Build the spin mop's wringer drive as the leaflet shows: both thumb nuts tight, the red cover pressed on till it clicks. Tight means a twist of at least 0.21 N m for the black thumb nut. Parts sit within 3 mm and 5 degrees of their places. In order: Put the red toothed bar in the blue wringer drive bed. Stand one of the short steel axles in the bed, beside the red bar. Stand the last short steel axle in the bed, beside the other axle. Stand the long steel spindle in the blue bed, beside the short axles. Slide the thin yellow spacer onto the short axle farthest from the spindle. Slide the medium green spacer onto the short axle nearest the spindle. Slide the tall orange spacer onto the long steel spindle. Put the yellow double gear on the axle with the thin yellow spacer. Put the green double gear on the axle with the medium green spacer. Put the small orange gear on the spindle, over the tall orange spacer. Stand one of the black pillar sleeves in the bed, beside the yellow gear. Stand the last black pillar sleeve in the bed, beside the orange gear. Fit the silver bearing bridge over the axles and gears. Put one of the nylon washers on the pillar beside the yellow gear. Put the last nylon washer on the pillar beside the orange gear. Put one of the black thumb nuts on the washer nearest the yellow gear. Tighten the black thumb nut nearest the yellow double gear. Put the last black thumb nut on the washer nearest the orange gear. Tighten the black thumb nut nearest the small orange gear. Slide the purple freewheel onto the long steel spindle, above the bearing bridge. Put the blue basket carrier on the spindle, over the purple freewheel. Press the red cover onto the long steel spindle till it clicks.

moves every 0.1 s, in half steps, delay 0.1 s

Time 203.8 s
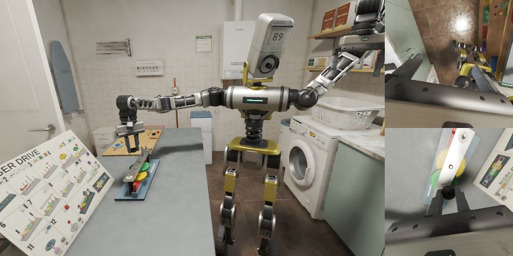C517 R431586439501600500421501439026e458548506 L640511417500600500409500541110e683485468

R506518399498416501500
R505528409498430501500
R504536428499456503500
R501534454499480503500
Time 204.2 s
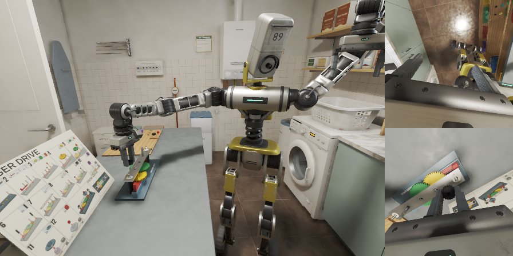C517 R433591418501600501465501406026e465546483 L640511417500600500409500541110e683485468

hold
R498504497
hold
hold
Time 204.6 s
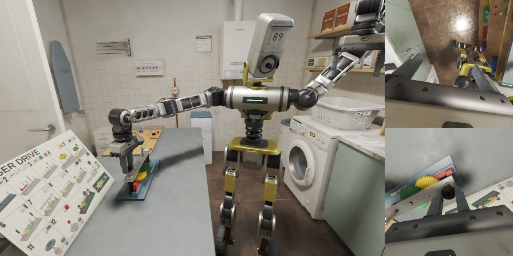C517 R432594414499600500470500405026e469546476 L640511417500600500409500541110e683485468

R500508500
R500514500
R500514500
R500510500
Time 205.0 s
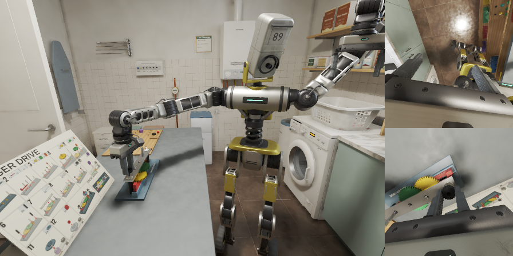C517 R432596414500600500470500405026e469547476 L640511417500600500409500541110e683485467

R500512500
R500516500
R500514500
R500510500
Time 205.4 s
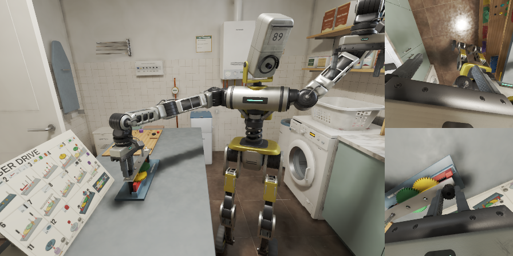C517 R432599414500600500470500405026e469548476 L640511417500600500409500541110e683485467

R500506500
R502504499
hold
hold
R502502499499542498500
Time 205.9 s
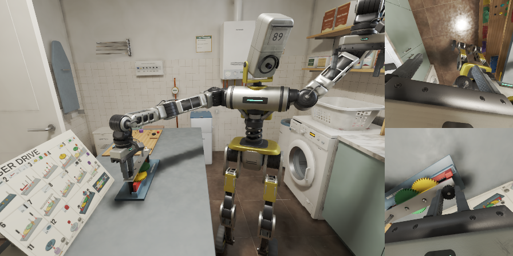C517 R432600414500600500470500405026e469549476 L640511417500600500409500541110e683485467

R502502499499586498500
R502504499500604500500
R502504499500604500500
R502502499500602500500
